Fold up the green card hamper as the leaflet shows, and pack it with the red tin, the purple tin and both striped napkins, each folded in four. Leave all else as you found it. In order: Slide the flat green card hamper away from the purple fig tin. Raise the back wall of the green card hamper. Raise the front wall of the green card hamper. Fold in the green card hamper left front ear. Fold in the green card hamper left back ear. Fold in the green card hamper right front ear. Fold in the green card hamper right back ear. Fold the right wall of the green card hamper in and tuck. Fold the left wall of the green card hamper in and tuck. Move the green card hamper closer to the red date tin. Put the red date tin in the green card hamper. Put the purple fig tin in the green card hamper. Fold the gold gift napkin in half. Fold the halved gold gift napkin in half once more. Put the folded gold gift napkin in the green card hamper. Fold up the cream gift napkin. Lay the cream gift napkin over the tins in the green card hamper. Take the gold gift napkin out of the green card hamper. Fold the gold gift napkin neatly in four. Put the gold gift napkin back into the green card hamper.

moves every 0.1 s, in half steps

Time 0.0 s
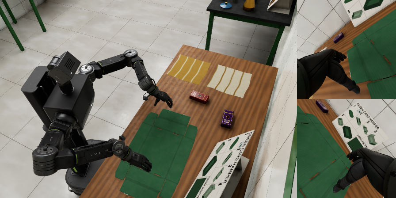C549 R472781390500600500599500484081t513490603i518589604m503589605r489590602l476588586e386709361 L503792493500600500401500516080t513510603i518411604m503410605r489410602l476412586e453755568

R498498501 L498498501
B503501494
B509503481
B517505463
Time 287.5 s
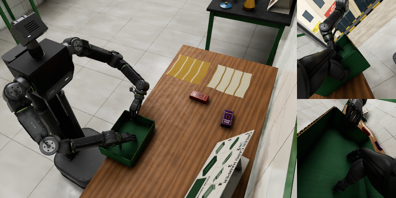C549 R447813441501600499573500568081t513490603i518590604m503594605r490590602l476588585e360757408 L455805486489596475539527588003t512466602i514451603m504450605r490448602l476446592e424758570

Rm499493502 L503498507483496506500
L502498506487496505500
Rm499490503 Lt506468480r501506498l502509498
Rm499489503
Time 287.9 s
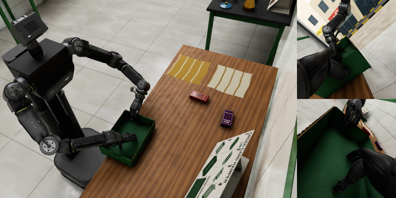C549 R447813441501600499573500568081t513490603i518590604m503596604r490590602l476588585e360757408 L456805486486594470539533586003t512466602i514451604m504450605r489448602l476445592e423759571

Rm500487503
Rm500486503
Rm500484503
Rm500483503 Lt505469481m500514492
Rm500482503 L501498502504496499500
Rm500482503 L500498500510496494500e510488505
Rm500481503 L499498498516496492500
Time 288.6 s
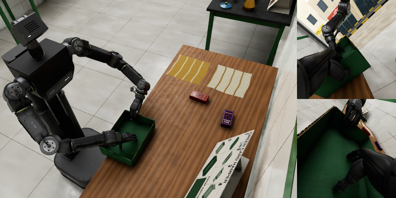C549 R447813441501600499573500568081t513490603i518590604m503595604r490590602l476588585e360757408 L456805486487595473539530587003t512466602i515451604m505450605r490448602l476446592e424758571

Rm500480502 L499498498520496490500
Rm500480502 L499500498522498490500
Rm500480502 L499500498524498489500
Rm501481502 L499502498524498491500
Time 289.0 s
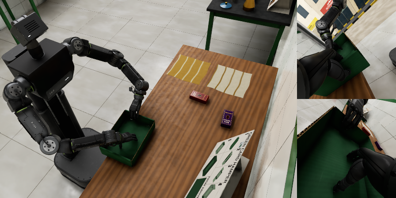C549 R447813441501600499573500568081t513490603i518590604m503591604r490590602l476588585e360756408 L456805486493598484540518590003t512466602i515451604m506450605r490449602l477447592e426756571

Rm501482502 L499502498524496491500
Rm501482503 L499502498524498491500
L499504498524498489500
L499504498518498491500
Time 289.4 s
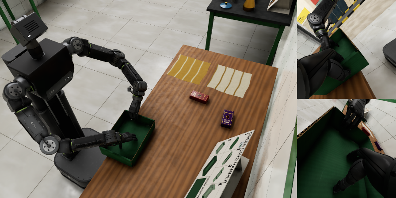C549 R447813441501600499573500568081t513490603i518590604m503589605r490590602l476588585e360756408 L456805486499600496541504591003t512467602i515452603m506451604r490450602l477449591e428754569

hold
Rm501484502
hold
Rm501485502
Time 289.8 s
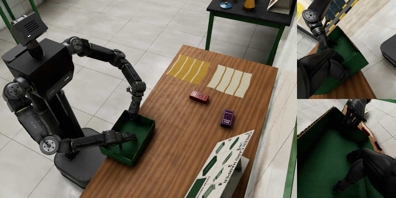C549 R447812441501600500573500568081t513490603i518590604m503589605r490590602l476588585e360756408 L456805486501600501540499591003t512468602i515452603m506451604r490450601l477450591e429754568

L501504502503498501500
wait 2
Rm500486502
Li502516493m499514493r500505498l502505499
hold
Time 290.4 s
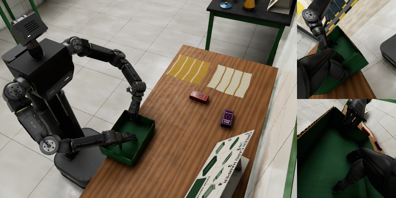C549 R447812441501600500573500568081t513490603i518590604m503589605r490590602l476588585e360756408 L456805486501600501540499591003t512468602i515453603m507451604r489450601l477451591e429754568

Li502515493m498515492
hold
Rm501486502 Li500512494
Rm501487502 Li496507497m499513493
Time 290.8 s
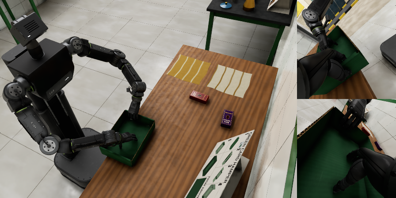C549 R447812441501600500573500568081t513490603i518590604m503589605r490590602l476588585e360756408 L456805486501600501540498592003t512468603i520452603m504452604r489451601l478451591e429754568

hold
Li498511495m501511494
Li499513495m503510496l502505498
hold
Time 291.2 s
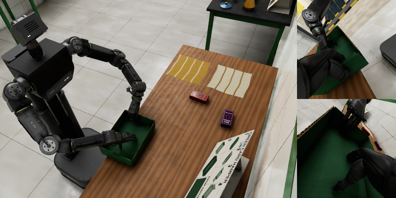C549 R447812441501600500573500568081t513490603i518590604m503589606r490590602l476588585e360756408 L456805486501600501541498591003t512468602i519452604m503451604r489450601l477451591e429754568

L501504502i499512494m501512494
Rm500488502
hold
hold
Lt506468481i498511495r501505498
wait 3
Rm501489501
hold
Lt504475488i499509497m501509496r500504498l502504499
L501502502t501491497i500503499m500503499r500501500l501501500
L501500502t500501500i500499500m500499500r500499500l500499500
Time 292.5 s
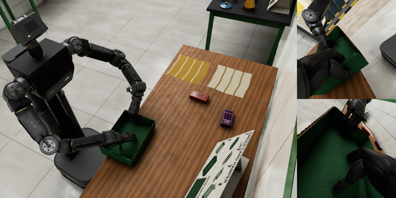C549 R447813441501600499573500568081t513490603i518590604m504589605r490590602l476588585e360756408 L456805486501600502541498591005t512468603i519451604m502450604r489450601l477450592e429754568

Rm500489502 Li500499500m500499500r500499500l500499500
L501498502t500502500i500499500m500499500r500498500l500498500
L498488501t500502500i500498500m500498500r500498500l500498500
Rm500489503 L498478501t500507500i500494500m500495500r500494500l500496500
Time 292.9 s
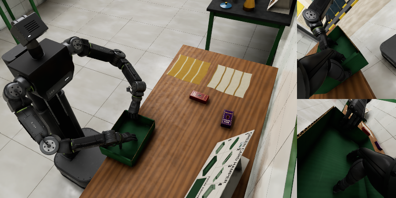C549 R447813441501600499573500568081t513490603i518590604m503589605r490590602l476588585e360756408 L456804486501600502540498592011t512471603i519448604m502447605r489446602l477447592e429754568

L498464501t500513501i500485501m500488500r500489500l499487500
L500456500t501518501i499481501m501483500r500485500l500483500
Rm500490502 L500450500t501520501i499480501m501482500r500483501l499481500
L505446502t500520501i499482500m501483500r500483500l500484498e519470510
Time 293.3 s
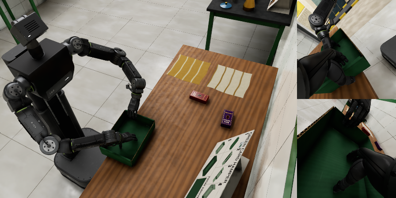C549 R447812441501600499573500568081t513490603i518590604m503589605r490590602l476588585e360756408 L456797486501600502540498592052t513491604i518425605m503428605r489428602l476426592e430752569

L514454509502500499500t500519500i500485500m500483500r500483500l501487496e523462510
Rm501491502 L526466518502502499500t500516498m500485500r500485500l501489495e521464511
L533478524i500494499l500492496e516472507
L535486525502502499500t500505499e514474508
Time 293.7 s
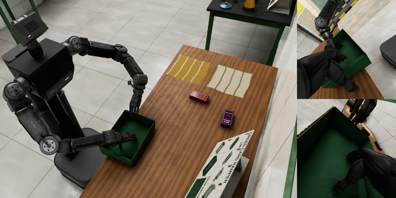C549 R447812441501600499573500568081t513490603i518590604m504589605r490590602l476588585e360756408 L460792489501600502540497592080t512509603i518412605m503411605r489411602l477413586e434746571

L533490524e513476506
Rm500492502 L529494521504500499500e512478504
L524494519e510482503
L518496514
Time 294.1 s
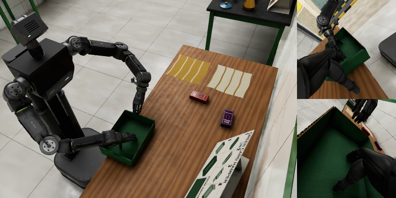C549 R447812441501600499573500568081t513490603i518590604m504589605r490590602l476588585e360756408 L465791493502600504540496591080t512511603i518411604m503411605r489410602l476412586e435743572

L512504508
Rm500492502 L506514504
L503518501
L500516500
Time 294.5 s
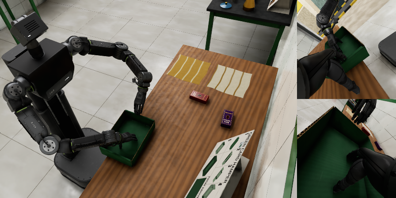C549 R447812441501600499573500568081t513490603i518590604m503589605r490590602l476588585e360756408 L466793494502600504540496591080t512511603i518411604m503411605r489410602l476412586e436742572

Rm500493502 L499512498
L499512498
L497512499
L497514499
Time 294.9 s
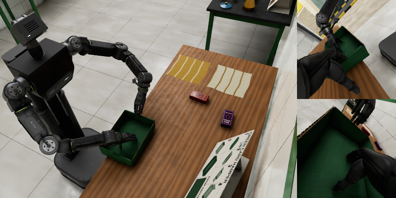C549 R447812441501600499573500568081t513490603i518590604m503589606r490590602l476588585e360756408 L466794493502600503540497591080t512511603i518411604m503410604r489410602l476412586e435743572

L500518500502502499500
L500520500
Rm501493501 L500522500m501500502
L498524501
